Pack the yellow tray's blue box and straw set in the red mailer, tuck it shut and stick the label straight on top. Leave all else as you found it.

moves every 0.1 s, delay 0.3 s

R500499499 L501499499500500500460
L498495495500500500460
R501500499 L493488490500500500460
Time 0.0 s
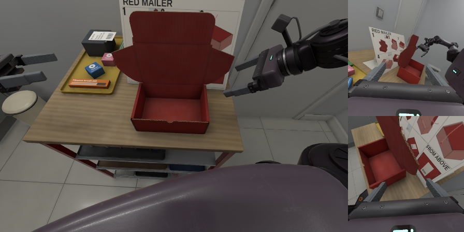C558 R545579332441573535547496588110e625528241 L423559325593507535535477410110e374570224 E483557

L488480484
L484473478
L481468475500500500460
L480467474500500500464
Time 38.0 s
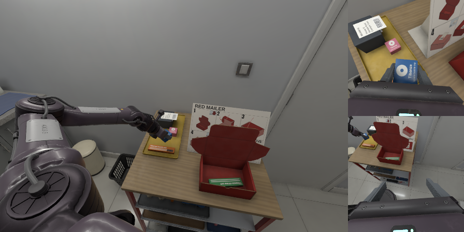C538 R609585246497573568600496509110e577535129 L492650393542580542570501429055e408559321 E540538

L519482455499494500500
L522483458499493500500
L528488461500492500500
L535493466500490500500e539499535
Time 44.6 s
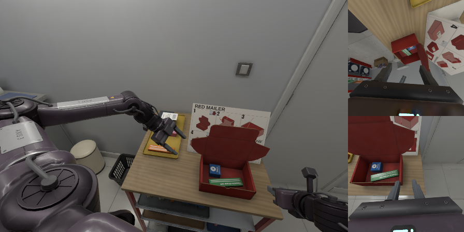C538 R595640316508576565599500488032e611596200 L509626359573566483542476588075e407558319 E540538

R495518523500503500500 L516516538488491491500
R497513517 L513512528492493494500
R497509511500501500500 L509507518495495496500e519510511
R498504505 L506503508497497497500
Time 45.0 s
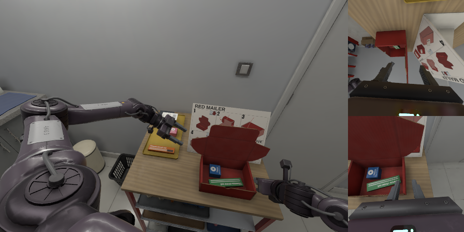C538 R592650329510577564599499484032e606600211 L516633377585549482524494597075e418565328 E540538

R499501501 L503499503
hold
L500499499
hold
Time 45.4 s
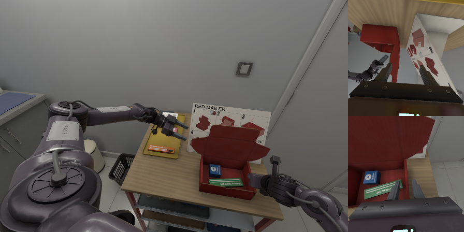C538 R591654334511577563599499483032e604601214 L519636385589542484518500598075e423568330 E540538

hold
hold
hold
hold
R500499497 L501499497
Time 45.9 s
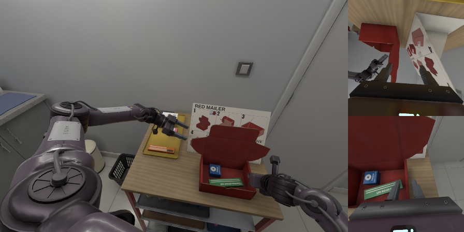C538 R591654334511577563599499483032e604601215 L519636385589542484517500598075e423568330 E540538

hold
R501499497 L501499497
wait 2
R500510501 L505498498
R501521503500500501475 L510497498
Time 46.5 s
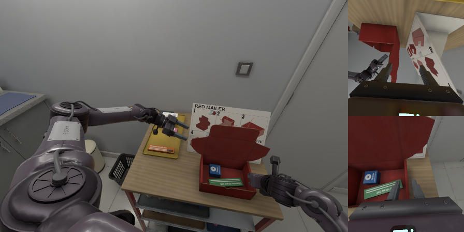C538 R591653334511577563599499483032e604601214 L519636385589542484517500598075e423568330 E540538

R502524504 L515497497
R502521503 L517498497
R501513501501500500500 L516498497
L514498496
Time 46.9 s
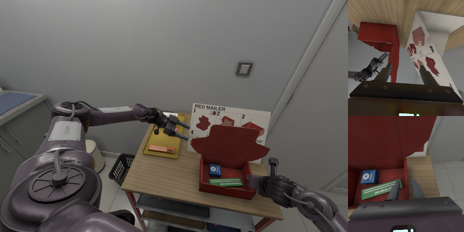C538 R592659335511577563599500483032e603602215 L522636385589542484517500598075e425569331 E540538

L512499495
R500500498 L510499494
R500500498500500500497 L505499486
L500499477
